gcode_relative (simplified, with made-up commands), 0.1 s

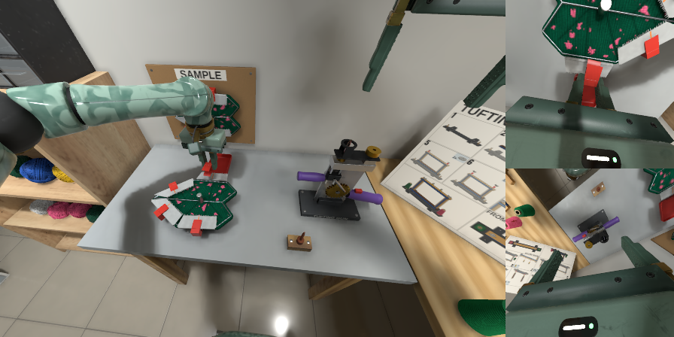R 462 -191 385, 1 0 -100, 32 95 0, 110. L 568 176 99, 0 1 -100, 8 100 1, 21. Base. Head 5 47. Camera 208 8 475, 68 7 -73, 10 -100 0

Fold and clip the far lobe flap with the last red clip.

T2 G91 G1 X0.6 Y0.6 Z-2.3 A0.0 B0.1 C1.1 S0.0
